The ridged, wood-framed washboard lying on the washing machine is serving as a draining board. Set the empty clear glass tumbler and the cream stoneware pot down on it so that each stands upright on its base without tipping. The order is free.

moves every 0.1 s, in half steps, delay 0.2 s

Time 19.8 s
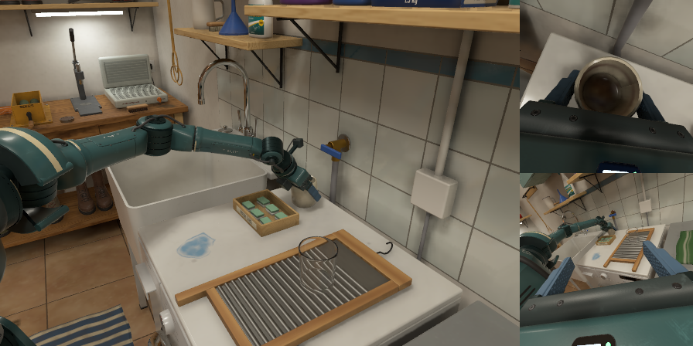C525 R443562301544508590588515456110e387625241 L536633499551578537559500419076e435573467

L500496500500500500490
L500480500500500500490
L500460500
L498448500
L498446500
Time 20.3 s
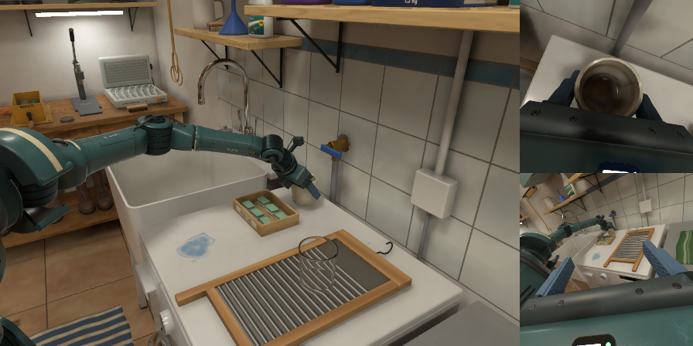C525 R443562301544508590588515456110e387625241 L536629499551578537559500419076e434572467

L500464500
hold
hold
hold
L495482486500504500500
L489466469500506500500
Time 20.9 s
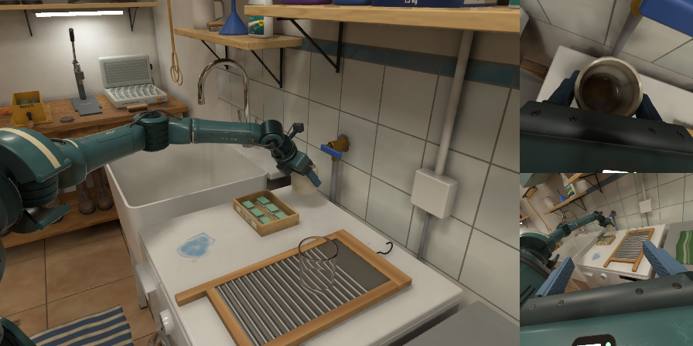C525 R443562301544508590588515456110e387625241 L536622499551578537559500419076e433571468

L482464447500510500500
L477476427500512500500
L472488411500514500500
L468496402500516500500
L467500398500520500500
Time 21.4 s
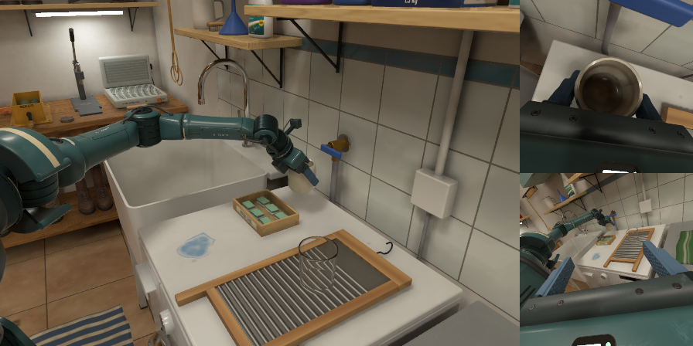C525 R443562301544508590588515456110e387625241 L532615486554577533552500415076e426568471

L467502398500520500500
L467500398500520502500
L467500398500522502500
L467500396500522500500
L467502398498522500500
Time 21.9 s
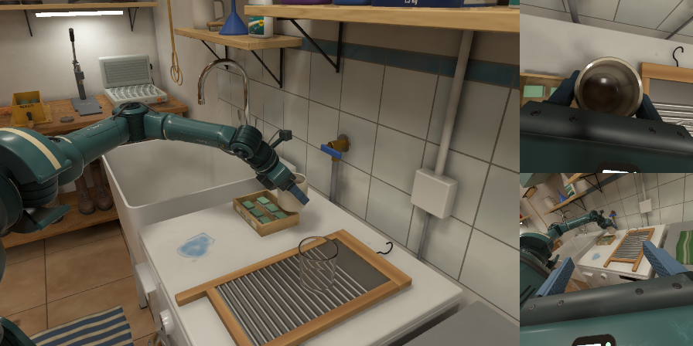C525 R443562301544508590588515456110e387625241 L523615459559577523536501407076e420566473

L467500396498522500500
L467500398500522500500
L467500396500520502500
L469500398500520502500
L467500398500520500500
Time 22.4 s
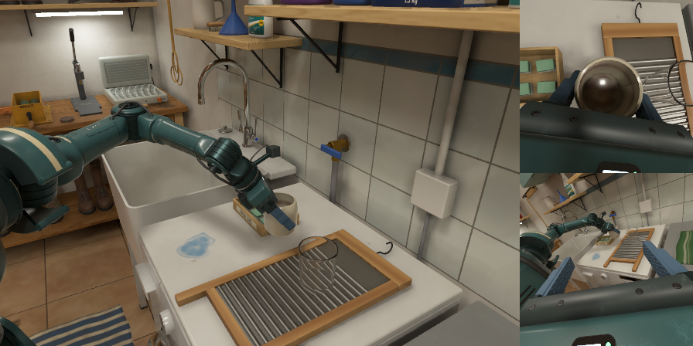C525 R443562301544508590588515456110e387625241 L513615431562577511516500401076e422567473

L467502400500518500500
Re500500498 L468510402500516500500e547512480
L470520409500514500500e551510476
L479536433
L486552459500504500500
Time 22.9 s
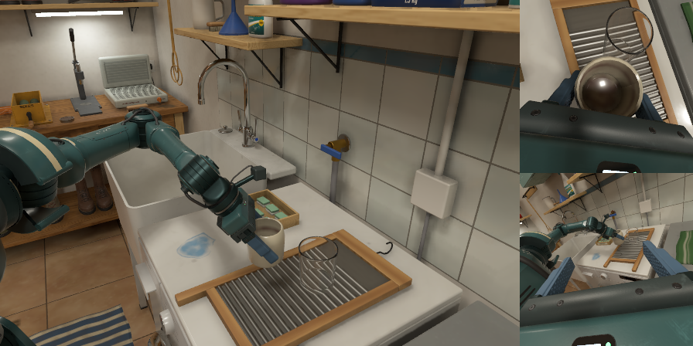C525 R443562301544508590588515456110e387625240 L504617404563578500500500400076e433570468

L493550482
L496538494
L500520500
hold
hold
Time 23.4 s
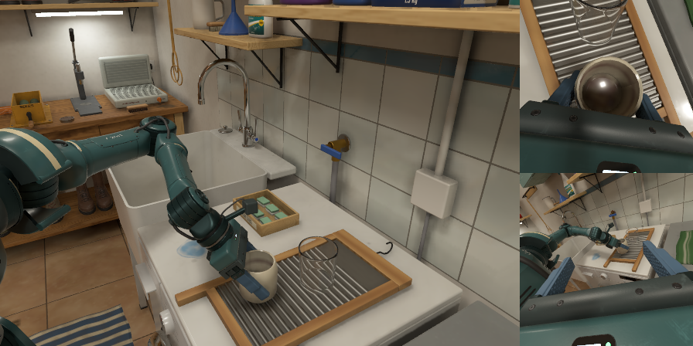C525 R443562301544508590588515456110e387625240 L502628396563577498497500400076e438574465

hold
L500500500
L500504500
L500508500
L500508500
L500500500
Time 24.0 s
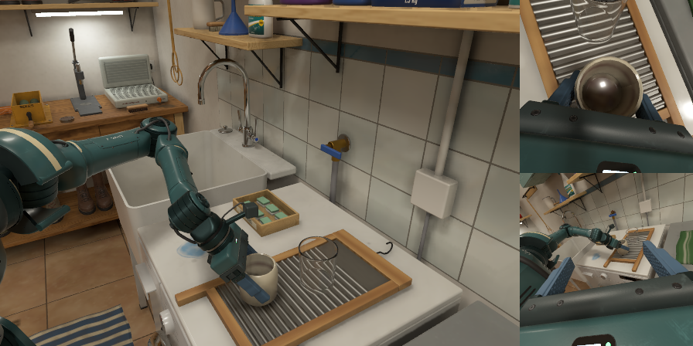C525 R442562301544508590588515456110e387625240 L502629396564577498497500400076e438574465

hold
hold
hold
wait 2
L500500500500500500518
hold
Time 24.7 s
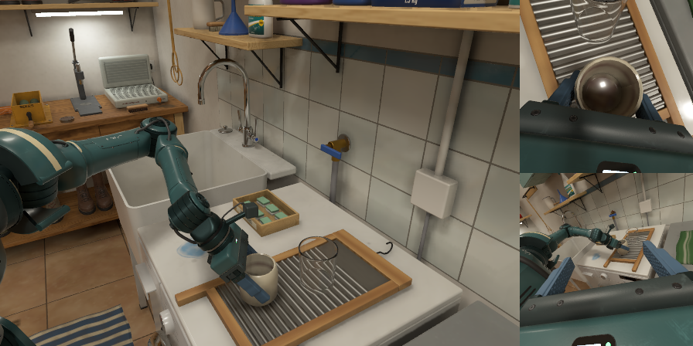C525 R443562301544508590588515456110e387625240 L502629396563577498497500400076e438574465

hold
hold
L498492500500500500516
L496474500
L494454500
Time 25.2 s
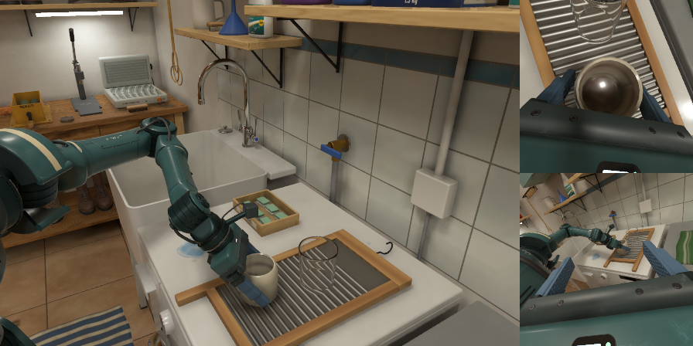C525 R443562301544508590588515456110e387625240 L502628396563577498497500400103e437574465

L492436500
L492420500500500502500
L492414500
L492414500
L490416500
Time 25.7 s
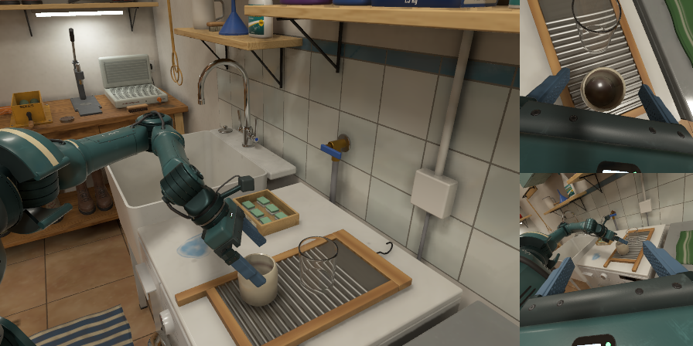C525 R443562301544508590588515456110e387625240 L500610396563578498497500400110e436570466

L492426500
L494442500
L496460500
L500480500
hold
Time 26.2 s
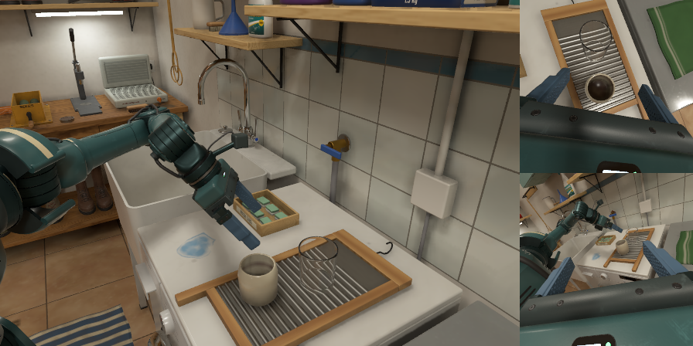C525 R443562301544508590588515456110e387625240 L498592396563578498497500400110e438566466

hold
hold
hold
hold
hold
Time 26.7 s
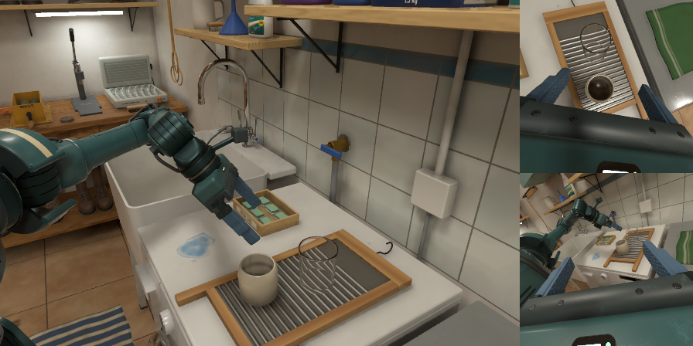C525 R443562301544508590588515456110e387625240 L498592396563578498497500400110e438566465

hold
hold
hold
hold
hold
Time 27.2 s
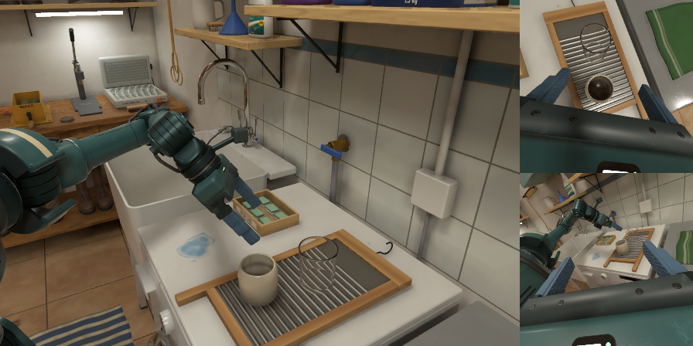C525 R443562301544508590588515456110e387625240 L498592396563578498497500400110e438566465

done
